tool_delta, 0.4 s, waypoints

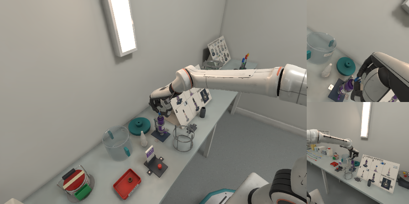R -6 520 571, -2 100 2, -74 -3 67, 5, tips 25 47 154, 26 84 156, 9 64 89, -14 60 80, -31 59 72. Base. Camera 702, -5 60 79, 100 9 0

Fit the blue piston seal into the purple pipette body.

R500500504500500500497t502500504i499504507m500498508r499501499l501500501
